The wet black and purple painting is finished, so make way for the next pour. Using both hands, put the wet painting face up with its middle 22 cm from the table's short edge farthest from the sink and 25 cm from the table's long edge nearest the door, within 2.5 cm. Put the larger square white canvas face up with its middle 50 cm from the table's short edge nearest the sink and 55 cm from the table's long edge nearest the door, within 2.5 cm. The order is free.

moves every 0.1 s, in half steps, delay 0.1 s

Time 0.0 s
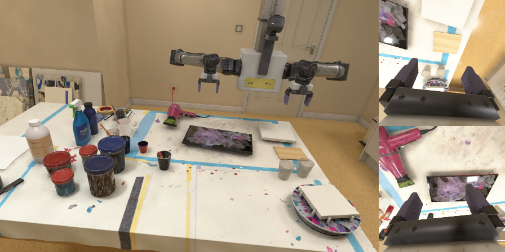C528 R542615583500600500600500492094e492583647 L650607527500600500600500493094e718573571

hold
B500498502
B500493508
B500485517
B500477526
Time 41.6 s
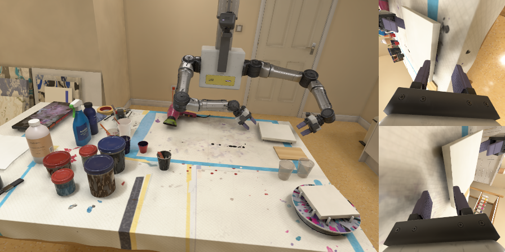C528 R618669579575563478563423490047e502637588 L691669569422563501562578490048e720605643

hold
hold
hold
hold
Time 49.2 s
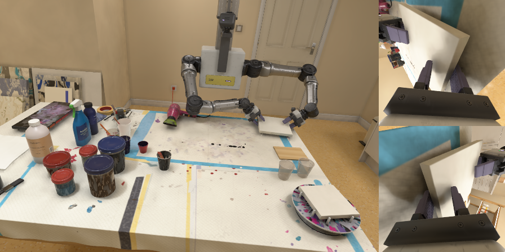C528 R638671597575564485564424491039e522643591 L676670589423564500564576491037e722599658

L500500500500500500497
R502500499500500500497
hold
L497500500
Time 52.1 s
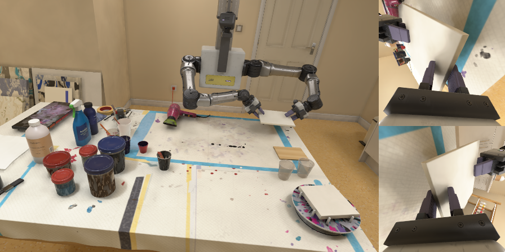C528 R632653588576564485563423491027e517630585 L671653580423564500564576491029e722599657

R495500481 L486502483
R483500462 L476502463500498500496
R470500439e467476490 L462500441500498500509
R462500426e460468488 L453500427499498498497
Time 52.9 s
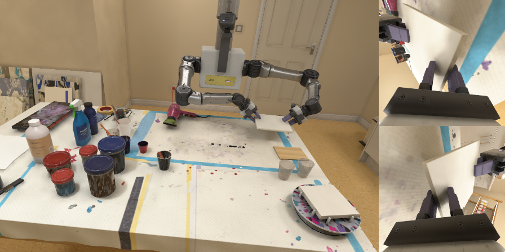C528 R620653569576564487564423491027e504623583 L659653561423564499564576492029e718604637

R441498424498500501500 L432504426500498497497
R439498428 L433500430
R439500431498498501500 L433500433499496498500
R437500432 L432500436
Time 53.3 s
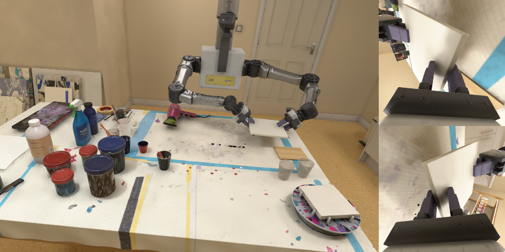C528 R605653551576564487563423492026e491621584 L644653544423564499564577493030e708607616

R436500434 L430500436499498498509
R431498432500500500500 L424502435498498497497e449500431
R426498431 L418500434499496498500
R423498431500498500497 L416502434
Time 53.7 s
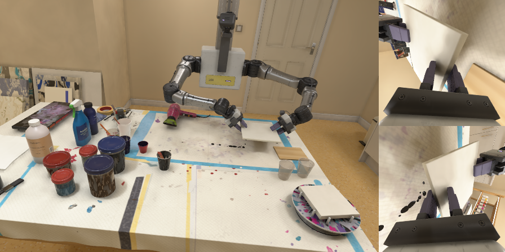C528 R592653539576564488564423493025e486622586 L631653532423563498563577493028e701608606

R419498432e477496506 L413504434500496497509
R415498430500498500500e481496505 L409504432
R415498430498498501497 L407504433498498497509
R416504431 L410508433499498498500
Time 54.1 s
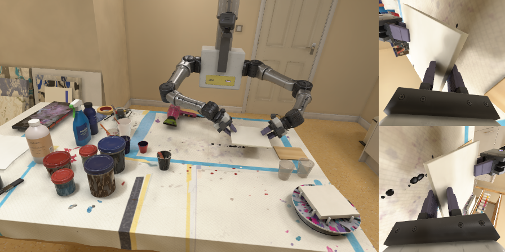C528 R572653523576565490564424494020e481622588 L611653517423563496563577495028e682610589

R421506435499498498497 L414514438499496498500e407508446
R431510445 L425512447499496498500e416506457
R465508469 L455506469499498498509e448500472
R495506491498500501509 L484504490499498498509e483500491
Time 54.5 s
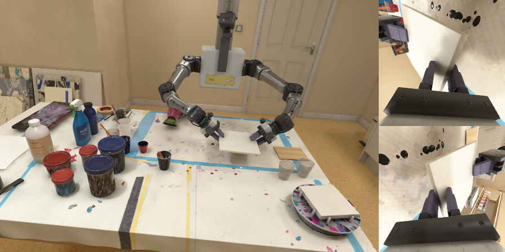C528 R557654512576564491564423495020e481623587 L596655506423564495564577495029e667611581

R508502501500500503500
L496498501500500500509
R504502499
hold
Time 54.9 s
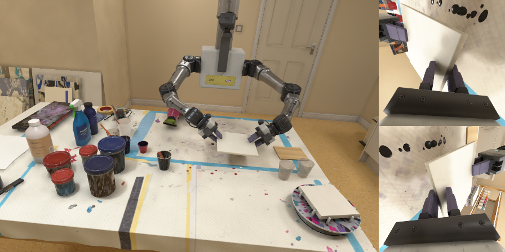C528 R555655511577564491564423495020e482623587 L595656505423564494564576495029e665612580

R507498502500500500509
hold
L496500501500500497509
hold
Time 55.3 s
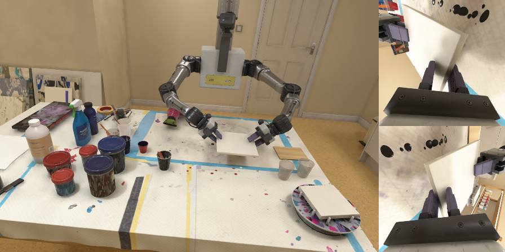C528 R555655511575565490565424494020e482623587 L595655505423563495564577495030e665612580

hold
R500500500500500500500 L500500500500500500500
hold
hold
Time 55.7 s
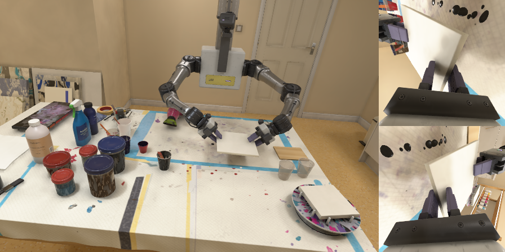C528 R555655511576564490564423495020e481623587 L595655505423564495564577495030e665612580

hold
hold
R488506491 L488504491
R476510483 L475510481
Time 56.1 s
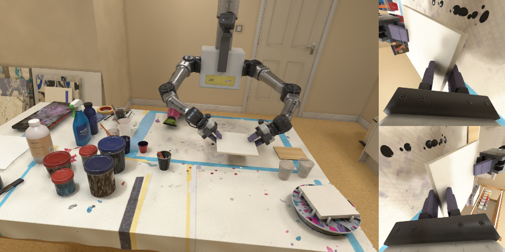C528 R555655511576564490564423495020e481623587 L595655505423564495564577495030e665612580

R465516474 L462514474
R461518472 L458518472
R463524473 L462524474
R469528476 L466528479
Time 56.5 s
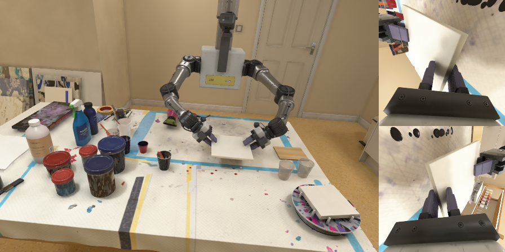C528 R547658506576564491564423495020e484623587 L587659500423564495564577495030e656614577

R477534480 L472532481
R481536485 L479534486
R490536490 L485534491
R496534495 L494534495
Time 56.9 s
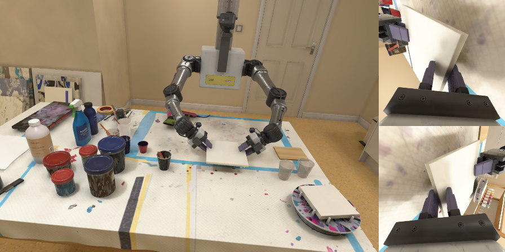C528 R542665502576564491564423495020e489625586 L582665496423564495564577495030e643618575

R502530499 L499530498
R503524498 L500524500
R502512499 L497512500
hold
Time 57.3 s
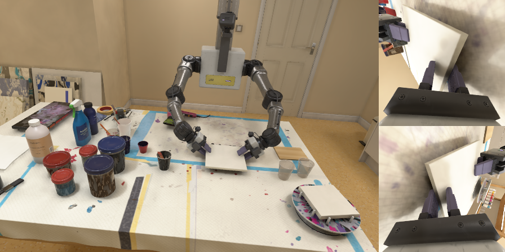C528 R542671502576564491564424495020e493627585 L582671496423564495564577495030e638622575

hold
hold
R504500499500500500522 L500500500500500500512
hold
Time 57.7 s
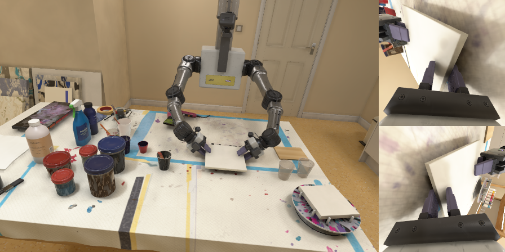C528 R541671502576564490564424495020e493627585 L582671496423564495564577495030e638622575

hold
hold
hold
hold
